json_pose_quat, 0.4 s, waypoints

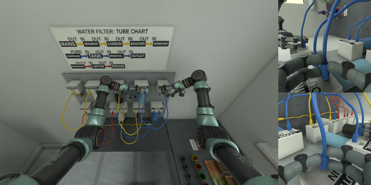R 613 -175 429, 15 74 -66, -8 67 73, 6, tips 0 -13 131, 12 10 131, -12 11 132. L 608 1 428, 2 -90 -43, 10 43 -90, 5, tips 0 12 130, 12 -9 131, -12 -10 132. Base. Head 0 41. Camera 114 -2 863, 76 0 -65, 0 -100 0
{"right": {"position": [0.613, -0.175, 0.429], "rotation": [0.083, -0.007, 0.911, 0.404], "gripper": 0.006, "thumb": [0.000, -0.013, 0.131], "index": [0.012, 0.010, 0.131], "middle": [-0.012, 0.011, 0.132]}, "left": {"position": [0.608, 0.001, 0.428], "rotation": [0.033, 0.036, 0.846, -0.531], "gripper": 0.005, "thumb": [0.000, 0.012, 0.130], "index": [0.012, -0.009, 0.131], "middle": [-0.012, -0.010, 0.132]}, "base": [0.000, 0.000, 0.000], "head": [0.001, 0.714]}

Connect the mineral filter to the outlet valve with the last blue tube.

{"right": {"position": [0.620, -0.174, 0.433], "rotation": [0.092, -0.007, 0.909, 0.405], "gripper": 0.000, "thumb": [0.000, 0.011, 0.112], "index": [0.012, -0.009, 0.118], "middle": [-0.012, -0.011, 0.118]}, "left": {"position": [0.629, 0.004, 0.429], "rotation": [0.007, 0.066, 0.846, -0.530], "gripper": 0.000, "thumb": [0.000, -0.011, 0.111], "index": [0.012, 0.010, 0.117], "middle": [-0.012, 0.011, 0.117]}, "head": [0.001, 0.716]}
